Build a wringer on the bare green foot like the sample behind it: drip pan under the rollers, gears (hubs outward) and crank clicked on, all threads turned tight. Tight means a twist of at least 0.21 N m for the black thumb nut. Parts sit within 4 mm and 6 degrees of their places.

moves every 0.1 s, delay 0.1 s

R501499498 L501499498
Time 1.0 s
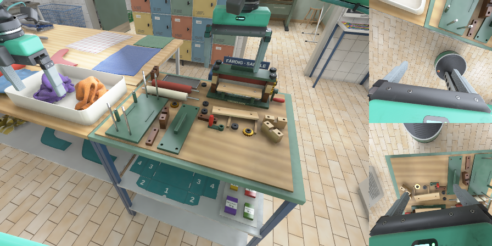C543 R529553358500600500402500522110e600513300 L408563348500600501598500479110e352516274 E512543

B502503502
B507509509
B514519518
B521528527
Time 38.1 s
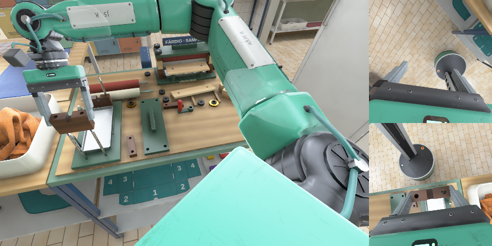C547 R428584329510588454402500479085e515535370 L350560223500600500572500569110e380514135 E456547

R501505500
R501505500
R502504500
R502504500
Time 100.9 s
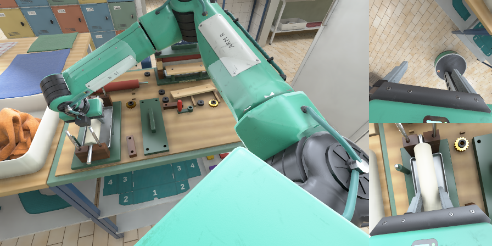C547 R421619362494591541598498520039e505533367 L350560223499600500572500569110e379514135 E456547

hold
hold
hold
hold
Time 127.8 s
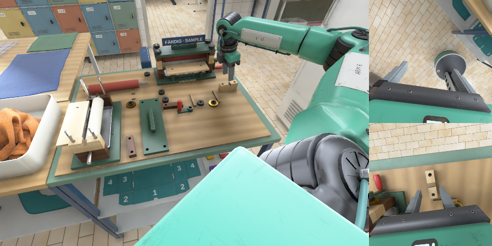C547 R549614425517598505528500404044e603553355 L349560223499600500572500569110e379514135 E456547

R506533498500501500500
R504525499
R502514499
hold
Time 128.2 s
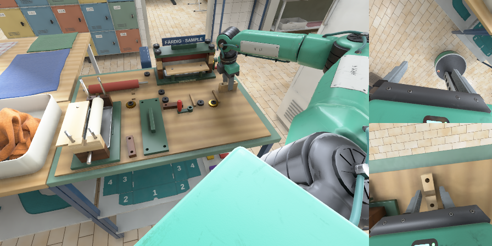C548 R551626424517598504527499404044e603555355 L349560223499600500572500569110e379514135 E456547

hold
R501499499500500500460
R501499499500500500460
R500499499500500500460
R500499499501500500476
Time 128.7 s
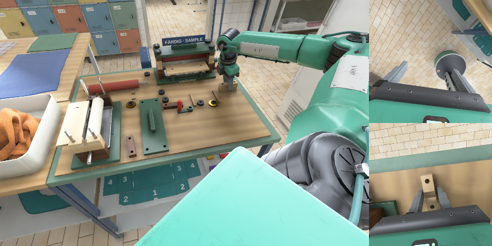C547 R551627424517598504527500404024e603555355 L349560223499600500572500569110e379514135 E456547

hold
R500499499500500500500
hold
hold
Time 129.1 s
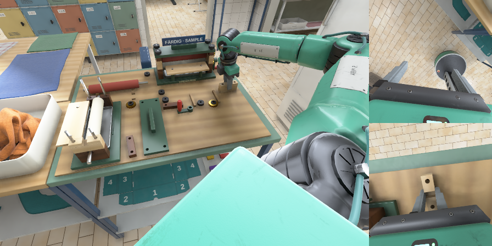C547 R551627424517598505527500404023e603555355 L349560223499600500572500569110e379514135 E456547

hold
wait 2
R495483498500496500500
R487468496500491500500
R467466492501479500500
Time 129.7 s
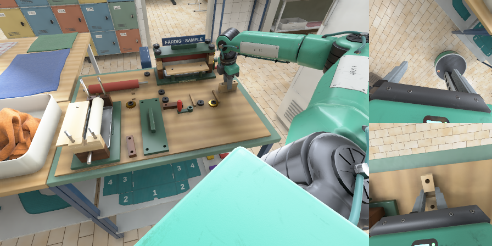C548 R550625424517598505529499404023e603555355 L349560223499600500572500569110e379514135 E456547

R450474488501467500500
R440479485500461499500
R438480485499460500500
R439480485500461500500e472482516
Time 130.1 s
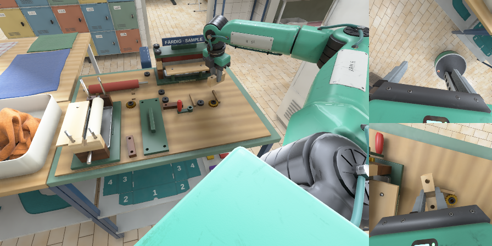C547 R532613420514598512565500424023e598551358 L349560223499600500572500569110e379514135 E456547

R440480485500461500500
R439479485500460500500
R439481485500460500500
R439481485500461501500
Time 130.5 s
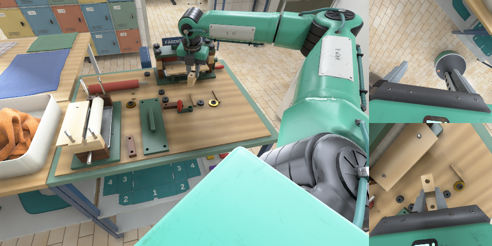C547 R506605415506598517596499471023e586544365 L349560223499600500572500569110e379514135 E456547

R439480484500460501500e460483513
R439480484500460500500
R440480484500461500500
R439480483500461500500
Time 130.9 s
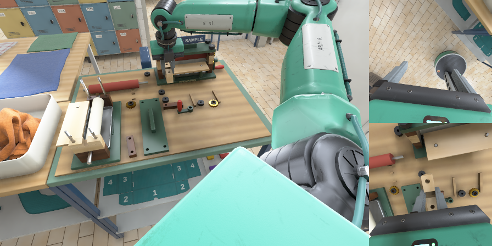C548 R481598409496598517596499528023e571538370 L350561223499600500572500569110e379514135 E456547

R439479483500460500500
R441479483500461500500e450490505
R441479484500461501500e450490502
R440479483500461501500
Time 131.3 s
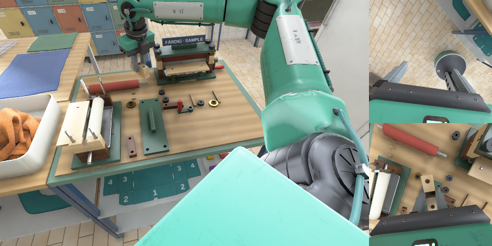C548 R455590403488599512566499575023e552534373 L350561223499600500572500569110e379514135 E456547

R441480483500461500500
R441484483500460500500
R443492484500461501500
R453505486500468501500
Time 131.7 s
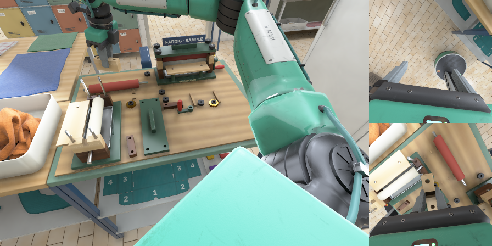C547 R433582397484599504522500597023e529531372 L350560223499600500572500569110e380514135 E456547

R465514489501476501500
R483512494501487501500
R496504498
hold
